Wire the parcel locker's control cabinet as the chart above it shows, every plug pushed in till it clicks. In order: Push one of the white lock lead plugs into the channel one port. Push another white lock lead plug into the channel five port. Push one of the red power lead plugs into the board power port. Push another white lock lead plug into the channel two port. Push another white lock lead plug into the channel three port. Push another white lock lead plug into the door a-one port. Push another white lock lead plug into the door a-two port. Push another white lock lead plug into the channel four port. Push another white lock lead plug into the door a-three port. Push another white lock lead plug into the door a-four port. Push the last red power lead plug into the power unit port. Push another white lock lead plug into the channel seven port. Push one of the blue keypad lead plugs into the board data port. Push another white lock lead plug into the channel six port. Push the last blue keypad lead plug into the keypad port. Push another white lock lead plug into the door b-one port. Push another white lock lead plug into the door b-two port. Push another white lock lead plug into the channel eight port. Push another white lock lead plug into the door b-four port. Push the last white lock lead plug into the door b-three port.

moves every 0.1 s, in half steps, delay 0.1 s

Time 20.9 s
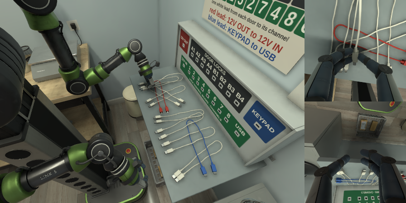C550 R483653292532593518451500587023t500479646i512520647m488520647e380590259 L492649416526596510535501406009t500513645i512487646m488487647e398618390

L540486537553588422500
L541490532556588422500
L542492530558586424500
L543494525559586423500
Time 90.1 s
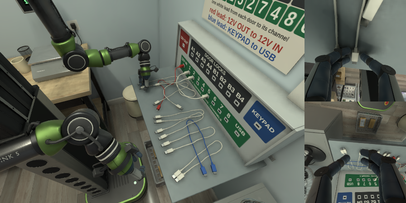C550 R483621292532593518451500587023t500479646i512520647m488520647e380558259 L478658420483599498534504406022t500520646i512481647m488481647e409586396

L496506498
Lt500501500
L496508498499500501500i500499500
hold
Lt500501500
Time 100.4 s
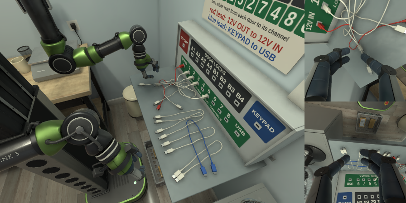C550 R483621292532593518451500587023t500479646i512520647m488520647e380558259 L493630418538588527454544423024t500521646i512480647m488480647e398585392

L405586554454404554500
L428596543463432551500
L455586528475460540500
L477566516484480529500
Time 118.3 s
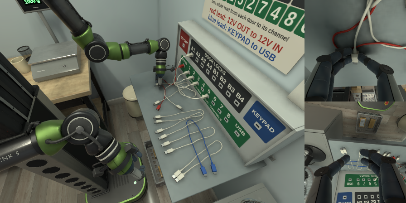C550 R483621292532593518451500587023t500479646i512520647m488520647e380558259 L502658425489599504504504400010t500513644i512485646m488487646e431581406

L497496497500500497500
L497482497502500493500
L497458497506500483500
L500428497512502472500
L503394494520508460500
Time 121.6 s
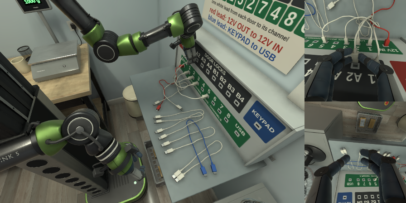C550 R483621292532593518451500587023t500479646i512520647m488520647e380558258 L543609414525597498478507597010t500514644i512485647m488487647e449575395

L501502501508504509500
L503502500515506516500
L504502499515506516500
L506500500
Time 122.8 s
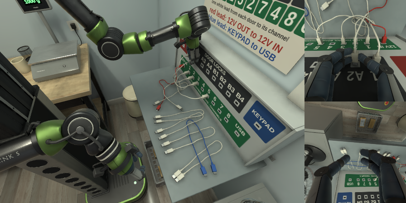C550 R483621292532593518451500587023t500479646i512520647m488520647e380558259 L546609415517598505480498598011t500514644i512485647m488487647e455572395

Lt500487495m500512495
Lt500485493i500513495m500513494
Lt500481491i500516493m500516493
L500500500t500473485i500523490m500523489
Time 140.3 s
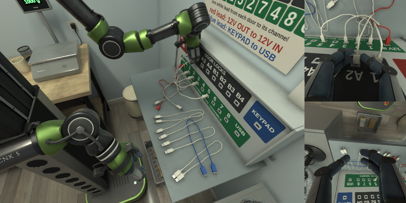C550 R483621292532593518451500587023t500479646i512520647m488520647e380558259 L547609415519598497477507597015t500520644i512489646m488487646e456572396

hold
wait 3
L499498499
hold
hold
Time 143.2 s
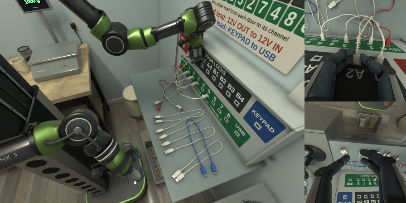C550 R482621292532593518451500587023t500479646i512520647m488520647e380558259 L548609415515599497474507596008t500517644i512492646m488491646e461568397

L499498501
L499498501
hold
hold
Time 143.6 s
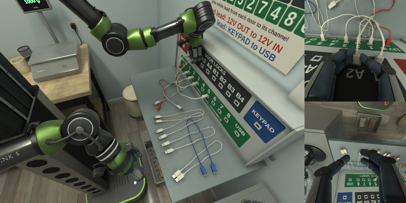C550 R483621292532593518451500587023t500479646i512520647m488520647e380558259 L548609415515599497474507596008t500517644i512492646m488491646e460569397

hold
R501500513504496499500 L499498501t500486494i500512495m500512495
R506500530509498497500 L497496500500500497500t500501500i500501500m500501500
R512504557530510494500 L490486498500500492500t500502500i500499500m500499500
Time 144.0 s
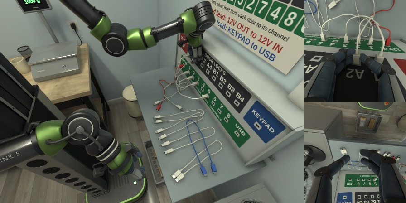C550 R483621293532593519450499587023t500479646i512520647m488520647e381558258 L548609415515599497474507596009t500517644i512492646m488490646e460569397

R516508581551530493500 L482474495501500483500t500502500i500497500m500497500
R517514594575554495500 L452456490502502470500t500503499i500496499m500496499
R517516600589574498500 L417444485503504459500t500502500
R515518598596588506500 L373450482507508452500i500493500m500493500
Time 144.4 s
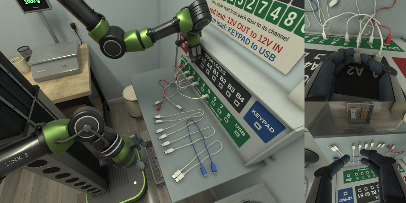C550 R486623305540584538465476591024t500479646i512520647m488520647e386561253 L545605414525597497475509596016t500521644i512488646m488487646e449575396

R515518595596596514500 L341460485510512449500t500500501i500493500
R516520592593600523500 L319478489513516455500t500498501
R516522590590604531500 L313494494514516462500t500499501
R516524587584606537500 L313508500514516474500i500498501m500499500
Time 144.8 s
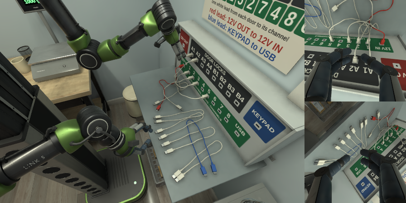C550 R489625319557565550506436577024t500479646i512520647m488520647e393564250 L526600412547588499483510598022t500521644i512482646m488482646e424584394

R516524584578606545500 L315518504512514483500
R516524581572608550500 L317526507512514492500m500499500
R516524578566610556500 L319534509511512500500
R515524577559610563500 L321542511508508509500
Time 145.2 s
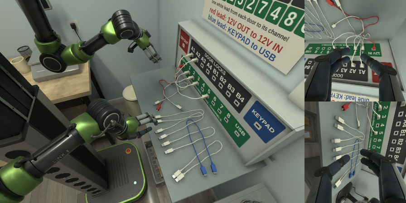C550 R492628332571558540552419525024t500479646i512520647m488520647e405571251 L497602413557582501492505600023t500521645i512480647m488481646e386584394

R515524574555610567500 L324548512505504514500
R516526573547610571500 L330556512504500519500
R518526568542610573500 L337562511502498523500
R519528567534610580500 L354562508501494524500
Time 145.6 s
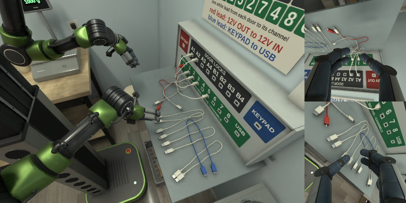C550 R495633343566573518573443463024t500479646i512520647m488520647e416578261 L469609415552585502495500600023t500521645i512480647m488480646e356571392

R521530566530608584500 L374560506498492524500
R524536563523604588500 L407548503497492520500
R525542562516600590500 L438536501498494516500
R524550557504586586500 L466522499
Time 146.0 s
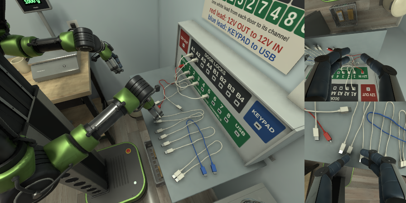C550 R498639355528596500548486413024t500479646i512520647m488520647e431585281 L447619416541591504491500600023t500521645i512480647m488480646e340559387

R521556552496568575500
R514554539491542555500
R509546524492522535500
R502530511
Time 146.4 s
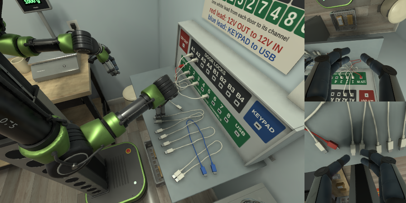C550 R500647362491600496518498402024t500479646i512520647m488520647e442586291 L444621416538593504490500599023t500521645i512480647m488480646e340558387

L499498499
R499504499499500501500
R499500499
hold
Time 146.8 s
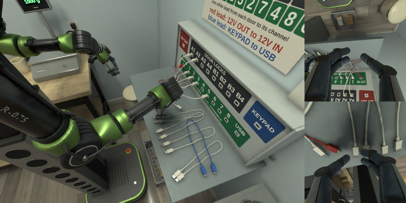C550 R500651363483598494515497401024t500479646i512520647m488520647e446585294 L444621416538593504490500599023t500521645i512480647m488480646e340558387

hold
hold
hold
hold
L500500497
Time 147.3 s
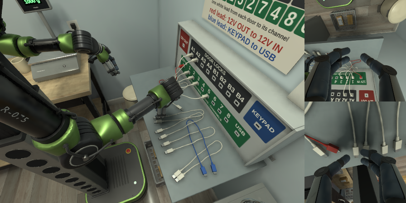C550 R500651363483598494515496401024t500479646i512520647m488520647e446585294 L444621416538593504490500599023t500521645i512480647m488480646e340558387

hold
hold
hold
R501512499t500501500i500499500m500499500
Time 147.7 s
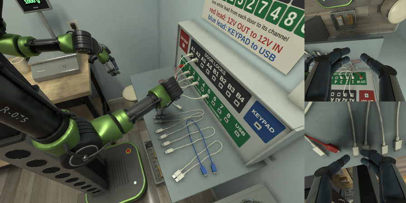C550 R500651363484598494515496401024t500479646i512520647m488520647e446585294 L444621416538593504490500599023t500521645i512480647m488480646e340558388

R501524499500502500500
R501534499
R501540499t500501500i500499500m500499500
R501534499
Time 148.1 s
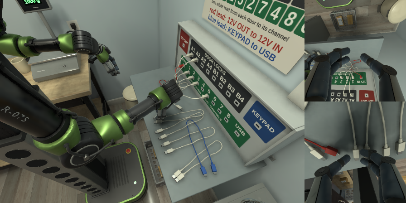C550 R500655363483598494514496401022t500480646i512519647m488519647e447585295 L444621416538593504490500599023t500521645i512480647m488480646e340558388

R501526499
hold
R499508499
hold
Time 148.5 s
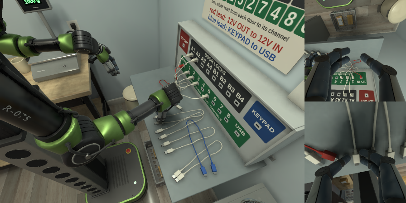C550 R501658363483598494514496401021t500481646i512518647m488518647e447585295 L444621416538593504490500599023t500521645i512480647m488480646e340558388

R499504499 L500500500
hold
hold
hold
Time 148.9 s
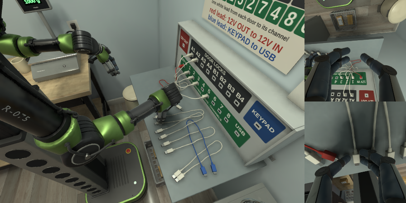C550 R501658363484598494514496401021t500481646i512518646m488518647e447585295 L444621416538593504490500599023t500521645i512480647m488480646e340558387

R499500499
R497498497
R496498498i500501500
hold
R497502500
R499504499
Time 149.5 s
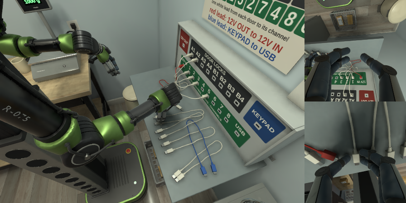C550 R500658363483598494514496401021t500481646i512518647m488518647e447585295 L444621416538593504490500599023t500521645i512480647m488480646e340558387

R499504499
hold
Ri500499500
hold
Rt500499500
hold
Rt500504500i500496501m500495500
R499504499i500496500m500494500
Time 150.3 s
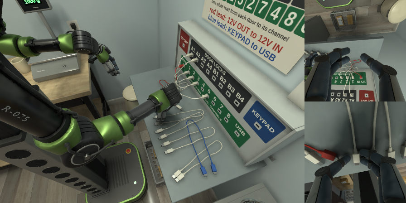C550 R500658363484598494514496401021t500481645i512519646m488518647e447585295 L444621416538593504490500599023t500521645i512480647m488480646e340558387

Rt500505500i500495500
Rt500505500i500495500m500494500
R499504499501500501500t500499500i500495500m500499499
Rt500503499i500498500m500496499
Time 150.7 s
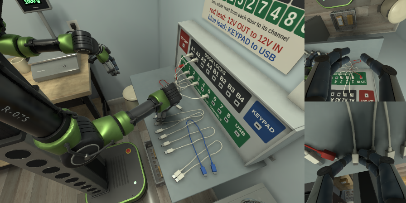C550 R500658363484598494514496401014t500485646i512516647m488514648e447585295 L444621416538593504490500599023t500521645i512480647m488480646e340558387

R499506499t500509496i500493497m500491496
Rt500516493i500489496m500487495
Rt500517492i500487495m500486494
Ri500488496
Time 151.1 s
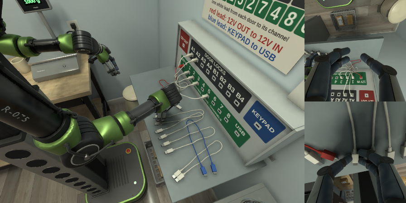C550 R500658363484598494514496401011t500486645i512515646m488513647e447585295 L444621416538593504490500599023t500521645i512480647m488480646e340558387

hold
Rm500486494
R497500500
R499490499503500497500
R501472499507500493500
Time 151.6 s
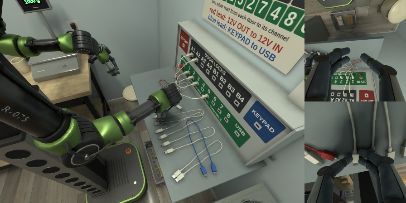C550 R500658363484598494514496401011t500486644i512515646m488513647e447585295 L444621416538593504490500599023t500521645i512480647m488480646e340558387

R509444497512498483500t500513495i500490496m500488495
R517422498515490469500t500510496i500492497m500490496
R528414498511468451500
R535420500505446432500
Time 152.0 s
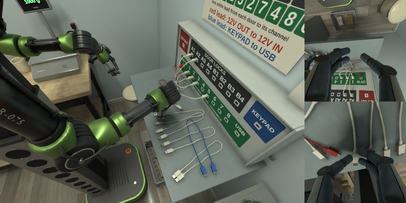C550 R502652363491600499515500401011t500486645i512515646m488513647e443586292 L444621416538593504490500599023t500521645i512480647m488480646e340558387

R541434503494424423500
R541448506484412419500
R541460508477404420500
R539470510471402423500
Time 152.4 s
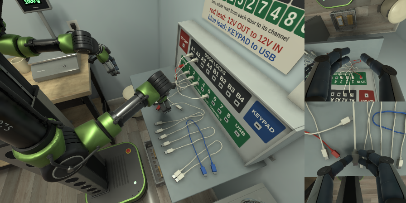C550 R508641363529596502546488412011t500486645i512515646m488513647e438586288 L444621416538593504490500599023t500521645i512480647m488480646e340558387

R538478511467400427500
R538482511463398431500
R538486514457396436500
R538488517452396441500
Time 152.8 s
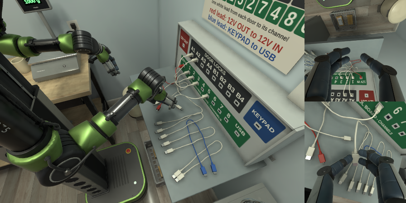C550 R516636365562578513572451451011t500486645i512515646m488513647e436586285 L444621416538593504490500599023t500521645i512480647m488480646e340558387

R539490518448396445500
R540492520444396449500t500511496i500491497m500489496
R540494522441394454500t500513495i500489496m500488495
R540496525435394460500t500514494i500488495m500486494
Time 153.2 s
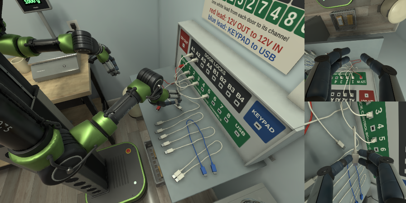C550 R522634368571562532564423508011t500486645i512515646m488513647e437586287 L444621416538593504490500599023t500521645i512480647m488480646e340558387

R540498528432396465500t500515493
R544498532429398471500i500488495
R546500537424398478500
R550502541418400486500
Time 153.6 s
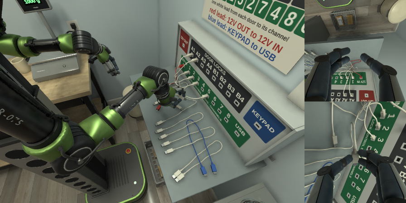C550 R529633373560563549526427563011t500486644i512515646m488513647e443586293 L444621416538593504490500599023t500521645i512480647m488480646e340558387

R555506547412404494500
R562510554412412503500
R572516556417430514500
R578520556429450523500
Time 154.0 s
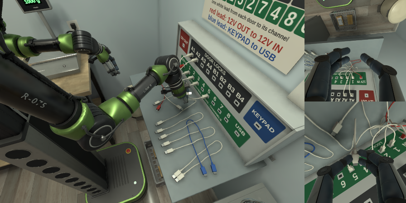C550 R538636382536584540476467591011t500486644i512515646m488513647e460580313 L444621416538593504490500599023t500521645i512480647m488480646e340558387

R568516543444472525500
R551510528461488523500
R528504512477496516500
hold
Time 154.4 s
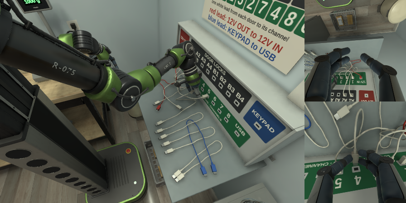C550 R548639388521596519463490592011t500486644i512515646m488513647e474570329 L444622416538593504490500599023t500521645i512480647m488480646e340558387

Rt500512495i500490496m500488495
R499498496t500510497i500492497m500490496
hold
hold
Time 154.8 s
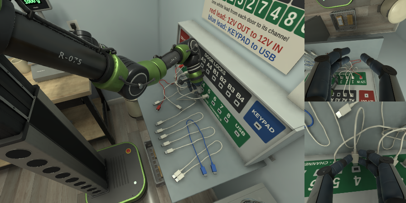C550 R549639388517598514463493593011t500486645i512515646m488513647e478565333 L444621416538593504490500599023t500521645i512480647m488480646e340558387

hold
hold
hold
R496498496
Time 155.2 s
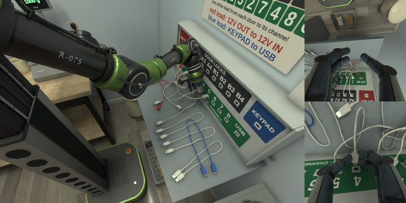C550 R549639388517598514463493593011t500486645i512515646m488513647e478565333 L444622416538593504490500599023t500521645i512480647m488480646e340558387

hold
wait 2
R500498497
hold
hold
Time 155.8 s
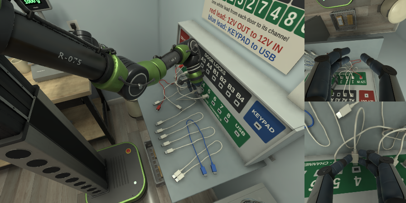C550 R549639388517598514463493593011t500486645i512515646m488513647e478566333 L444622416538593504490500599023t500521645i512480647m488480646e340558387

R513496505496498501500
R524496511493496501500
R528494512493496501500
R522496509
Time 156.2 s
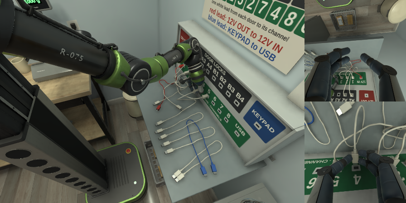C550 R551639389516598512462495592011t500486645i512515646m488513647e480563335 L444621416538593504490500599023t500521645i512480647m488480646e340558387

R515496505497498500500
R513496502
R511498500
R513496502
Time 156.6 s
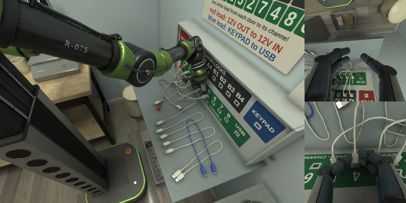C550 R554639390516598510461497592011t500486645i512515646m488513647e483559338 L444622416538593504490500599023t500521645i512480647m488480646e340558387

Rt500512495i500491497m500489496
Rt500513494i500490496m500488495
Rt500515494i500489496m500486495
Rt500515493i500488495m500485494
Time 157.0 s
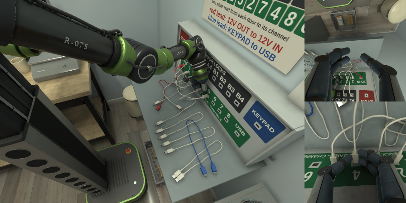C550 R555638390515598510461497592011t500486645i512515646m488513647e485557340 L444621416538593504490500599023t500521645i512480647m488480646e340558387

hold
hold
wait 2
R506498500t500522488i500482492m500479490
R511498503t500527485i500478490m500475487
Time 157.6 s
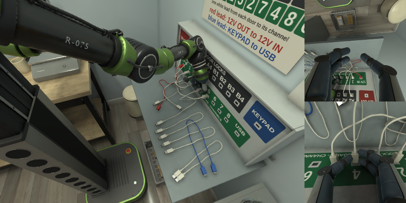C550 R555638391515598510461497592011t500486645i512514646m488513647e485556340 L444621416538593504490500599023t500521645i512480647m488480646e340558387

R518498505
R525496506i500477490
R528496507
R527496508
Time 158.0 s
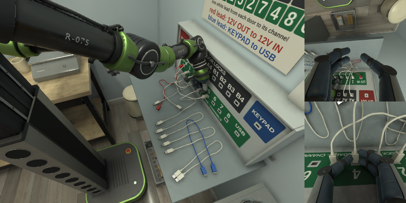C550 R556639391515598510461497592010t500487644i512514646m488513647e488552342 L444621416538592504490500599023t500521645i512480647m488480646e340558387

R521496505t500527484i500478490
R510496502
R501496499
R499496499
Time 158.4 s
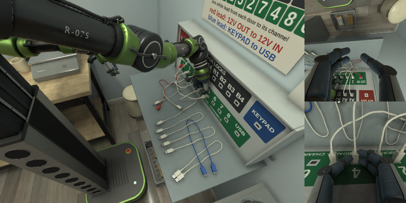C550 R557639391515598510461497592010t500487644i512514646m488513646e489550343 L443621416538592504490500599023t500521645i512480647m488480646e340558387

hold
R499496499
hold
hold
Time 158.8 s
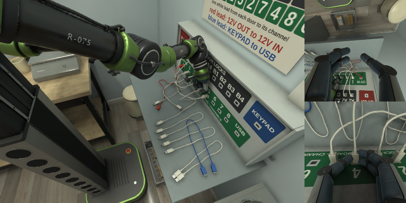C550 R557639391515598510461497592010t500487644i512514646m488513646e487554341 L444622416538593504490500599023t500521645i512480647m488480646e340558387

hold
R499496499t500521489i500483493m500481492 L510500490500506500500
R497494497t500508497i500494498m500493498 L526504484500512497500
R492484497504502493500t500499500i500501500m500501500 L556512469500522497500
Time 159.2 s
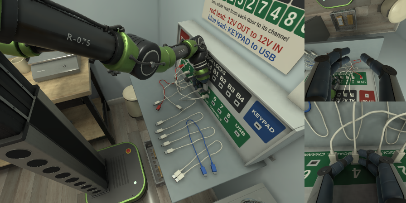C550 R557639391516598510461497592010t500487644i512514646m488513647e487554341 L445622416538593503491500600023t500521645i512480647m488480646e340558387

R486472494509502486500t500498500i500502500m500502500 L583520457500532494500
R472462485516500479500t500497500i500503500m500503500 L596526448502536496500
R457458475523498475500i500503500m500503500 L598528444500536497500
R446458463529494473500t500497500i500502500m500505499 L595528443501534499500
